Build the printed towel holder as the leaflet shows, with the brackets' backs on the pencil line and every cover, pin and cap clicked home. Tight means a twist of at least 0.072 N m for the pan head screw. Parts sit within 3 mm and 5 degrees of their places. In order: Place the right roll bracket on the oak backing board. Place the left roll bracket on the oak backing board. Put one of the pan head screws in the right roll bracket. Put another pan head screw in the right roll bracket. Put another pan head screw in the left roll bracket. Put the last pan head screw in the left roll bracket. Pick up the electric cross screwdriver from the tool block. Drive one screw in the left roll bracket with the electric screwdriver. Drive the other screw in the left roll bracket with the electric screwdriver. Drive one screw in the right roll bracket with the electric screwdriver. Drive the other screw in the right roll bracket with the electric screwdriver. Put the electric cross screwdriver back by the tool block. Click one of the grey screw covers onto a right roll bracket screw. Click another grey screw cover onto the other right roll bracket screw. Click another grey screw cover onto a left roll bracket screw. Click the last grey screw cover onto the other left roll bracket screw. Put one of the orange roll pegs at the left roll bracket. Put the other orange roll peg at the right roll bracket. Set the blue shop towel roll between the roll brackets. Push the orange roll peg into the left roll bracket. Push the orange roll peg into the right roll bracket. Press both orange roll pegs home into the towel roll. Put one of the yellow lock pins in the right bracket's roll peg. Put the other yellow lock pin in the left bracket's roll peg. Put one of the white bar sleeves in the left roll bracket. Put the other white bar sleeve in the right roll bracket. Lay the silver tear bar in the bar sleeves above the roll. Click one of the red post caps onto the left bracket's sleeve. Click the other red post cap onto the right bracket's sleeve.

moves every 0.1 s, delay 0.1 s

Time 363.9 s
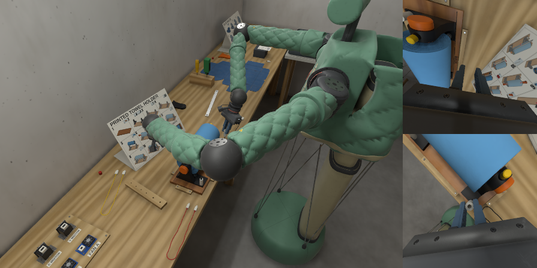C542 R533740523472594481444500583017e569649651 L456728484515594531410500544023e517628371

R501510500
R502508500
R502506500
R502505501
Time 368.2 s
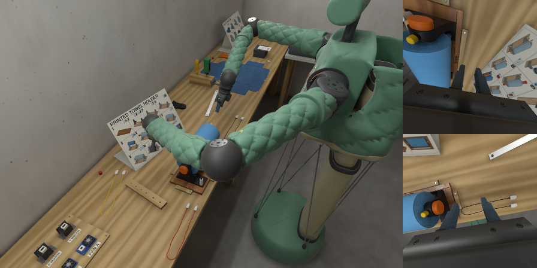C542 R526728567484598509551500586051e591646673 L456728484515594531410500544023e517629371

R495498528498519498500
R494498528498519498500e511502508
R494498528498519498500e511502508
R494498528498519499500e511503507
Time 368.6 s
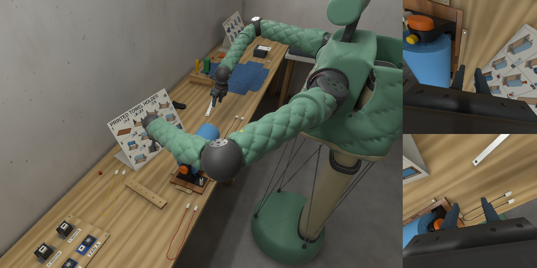C542 R523727578490599511572500569051e597646677 L456728484515594531410500544023e517628371

R495499529498519499500e511503507
R495498528498519499500e511504507
R494499528498519499500e510506506
R494498528498520499500e510505506
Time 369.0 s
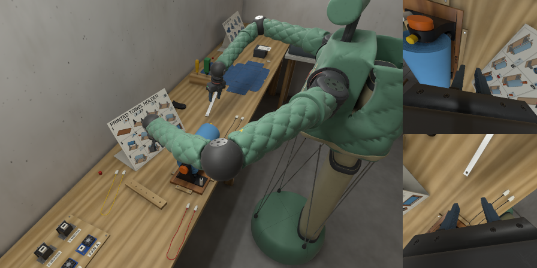C542 R521727590495599509589500546051e603647681 L456728484515594531410500544023e517628371

R494498527497519499500e509504505
R494498528497519499500
R494497528497519500500
R494497527497519500500
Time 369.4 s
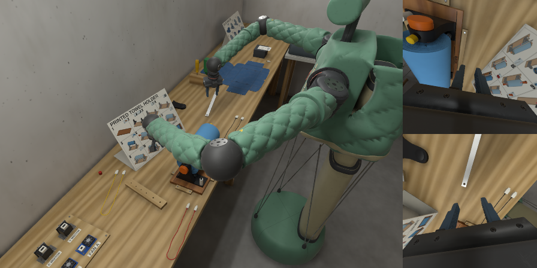C542 R517727601499600506598500520051e609648685 L456728484515594531410500544023e517628371

R494497527498519500500
R495496525498518500500
R495495526498517500500
R496493521498515501500
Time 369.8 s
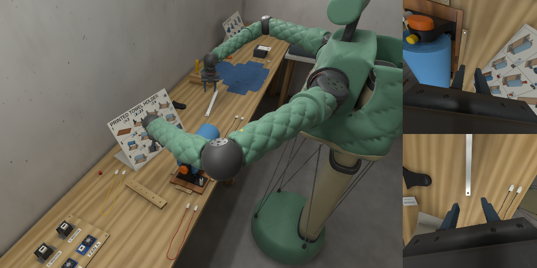C542 R515726612500600503600500493051e615649688 L456728484515594531410500544023e517628371

R497492517498513501500
R499494511498509500500
R500496508499505500500
R500497504500502500500
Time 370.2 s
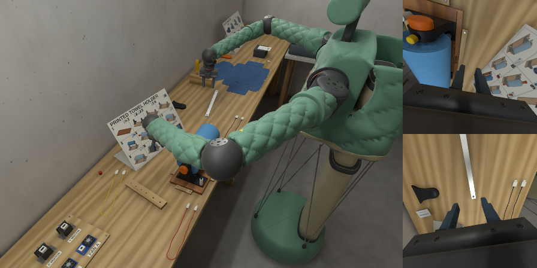C542 R513724619500600500597500476051e618649689 L456728484515594531410500544023e517628371

hold
hold
R502499500
hold
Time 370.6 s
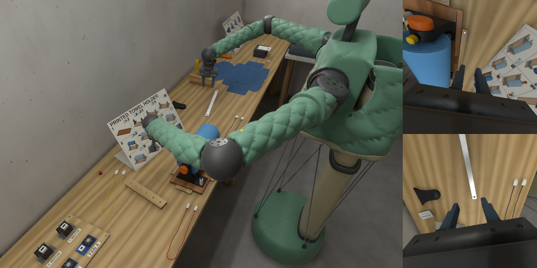C542 R513723619500600500597500475051e618649689 L456728484515594531410500544023e517628371

hold
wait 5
R504509506500500501494
R506521512
R508532519500501500500
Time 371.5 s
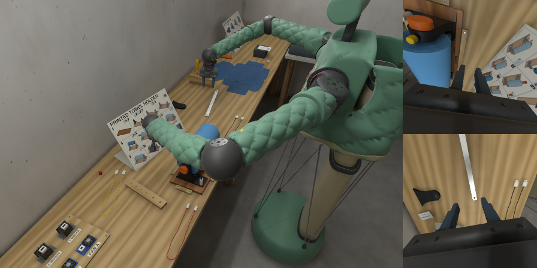C542 R514728621499600500597501475051e620651690 L456728484515594531410500544023e517628371

R510539523e507517501
R511544525e508518501
R510543525e507519500
R510542524500501500494e507518500
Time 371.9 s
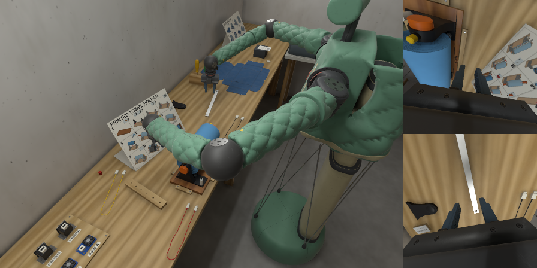C542 R517745631500600500597500475045e625657691 L456728484515594531410500544023e517628371

R509536521
R508531518
R507525514
R505518511
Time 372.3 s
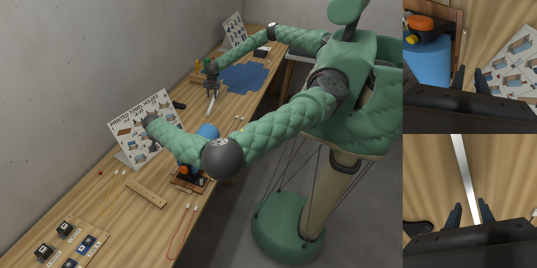C542 R520759639500600500597500474039e629663691 L456728484515594531410500544023e517628371

R504510507
R503505504500500501497
hold
hold
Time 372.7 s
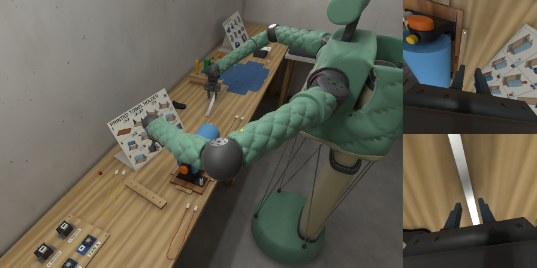C542 R521763641499600500597501474039e630664692 L456728484515594531410500544023e517629371

hold
hold
hold
hold
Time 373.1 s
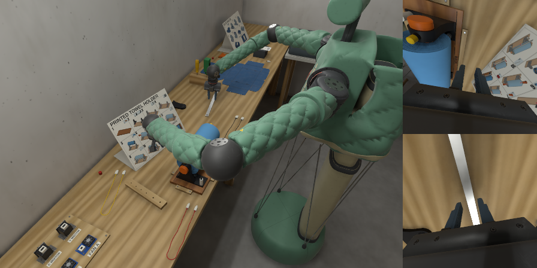C542 R521763641499600500597501474036e630664692 L456728484515594531410500544023e517628371

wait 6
R501506500
R501513500
R502516500500500499500
R502514500
R502512500
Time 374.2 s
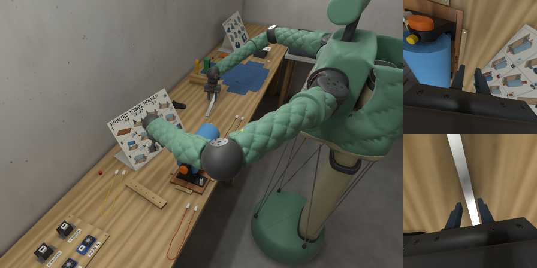C542 R521768641500600500596500474036e628667690 L456728484515594531410500544023e517628371

R501508500
R501503500
hold
hold
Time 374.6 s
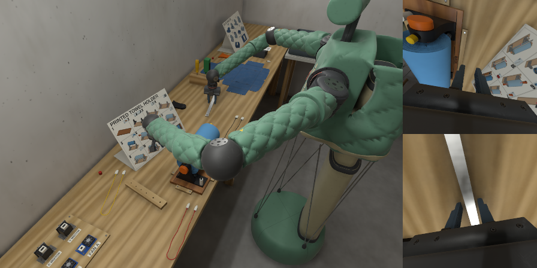C542 R521771641500600500597500474036e628668690 L456728484515594531410500544023e517628371

R501499501500500500493
hold
R501499500500500501493
R501499500500500501493
R502499500
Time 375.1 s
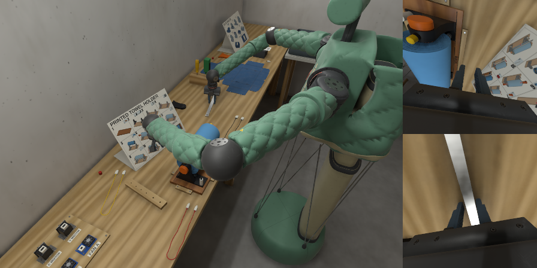C542 R521771641500600500597500474023e628668690 L456728484515594531410500544023e517628371

R501499500500500500493
hold
hold
hold
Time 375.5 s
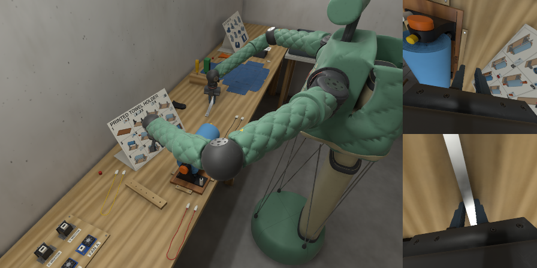C542 R521771641500600500597500474021e628668690 L456728484515594531410500544023e517628371

R502499501500500500493
hold
hold
R501499500
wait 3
R501499500
hold
hold
R501488499 L498498491
R500476497e494490500 L494498481
R497465489500501500500 L490498472
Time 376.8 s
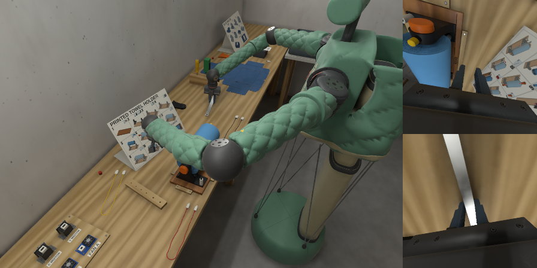C542 R520767640500600500597500474021e628666691 L454728480515594531410500544023e519629369

R496459479499501499500 L489498468
R496458469499501498500 L490498470
R498461462499501497500 L492498477
R500465458 L494498484
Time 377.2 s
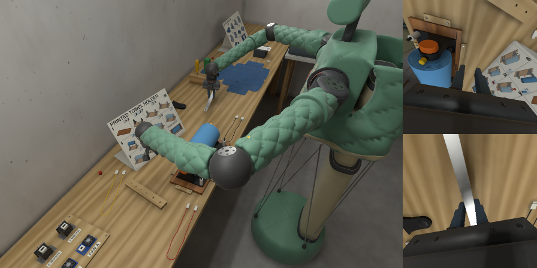C542 R519751628502600500596498472021e623660690 L449728468515594531410500544023e523631364

R502467455499502498500e472491489 L496499490
R503468453499502498500
R504469452499502498500
R505472450499501498500 L502497500
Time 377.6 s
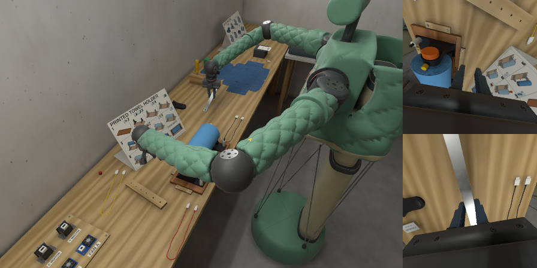C542 R519738609505600499595495470021e614656686 L448728466515594531410500544023e524631363

R504473450499501497500
R504474449499502497500 L502498500
R505475449499502498500
R505477450499501498500e466494479
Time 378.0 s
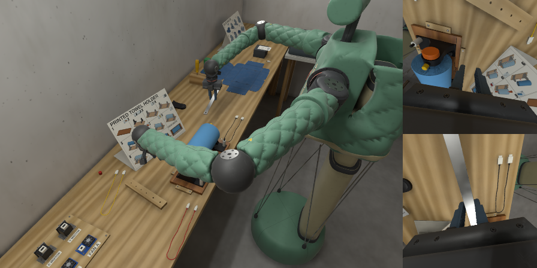C542 R520728587508600497594491467021e602655680 L448728466515594531410500544023e524631363

R505477450499501498500
R505477449499502498500
R505478449499502498500
R505479449499501498500
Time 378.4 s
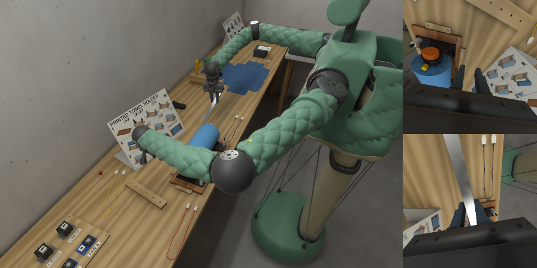C542 R522719566511599496593488465021e589652671 L448728466515594531410500544023e524632363

R505479447499501498500
R504481447499502498500
R504481448499502498500
R504481446498501498500
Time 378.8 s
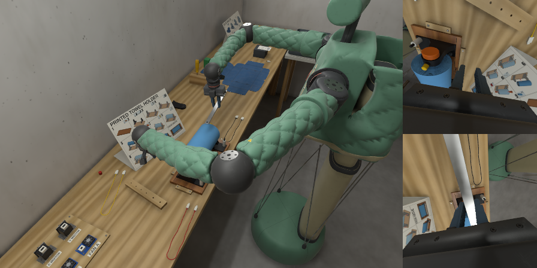C542 R523712543514599495592485463021e575651658 L448728466515594531410500544023e524631363

R504483447498501498500e467496460
R503484445499502498500e467496458
R503484446499502498500
R503486446499501498500
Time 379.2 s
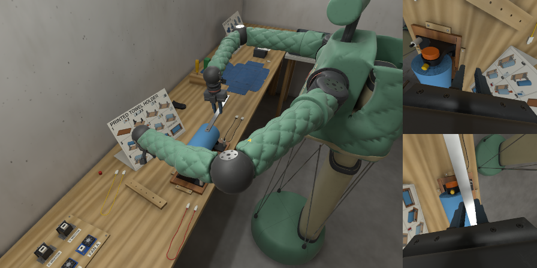C542 R523705520518598493590481461021e562649641 L448728466515594531410500544023e524631363

R502486447499501498500
R501488446499502498500
R500490446498502499500
R500491444498501499500
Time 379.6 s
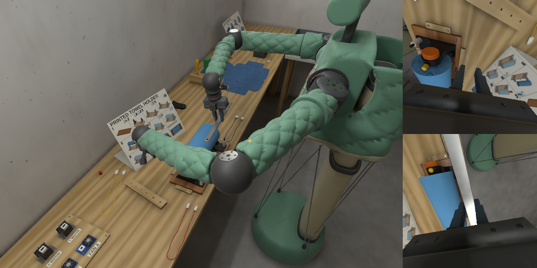C542 R523701497520598491589478460021e551648622 L448728466515594531410500544023e524631363

R499492446499501498500
R498494446499502498500
R497496451
R498498459499501500500
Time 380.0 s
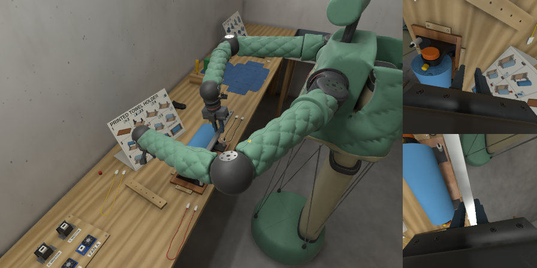C542 R521699475523597490587475458021e544648602 L448728466515594531410500544023e524631363

R498498466
R498499477499500500500
R499499485499500500500
R500499494
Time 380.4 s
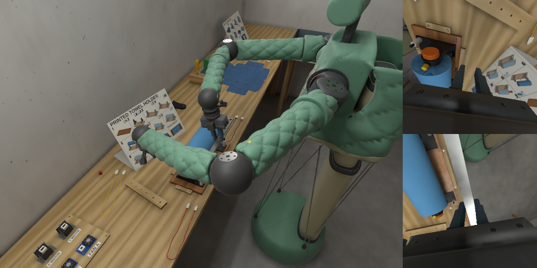C542 R520700464523597489587475458021e542649592 L448728466515594531410500544023e523631364

R502498498
hold
hold
hold
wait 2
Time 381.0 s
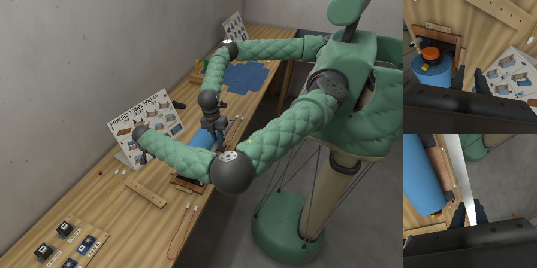C542 R520700463523597489587474458021e541649591 L448728466515594531410500544023e524631363

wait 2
R501510508501500503500
R500524516503500506500
R500538525504500509500
R499545530505500512500
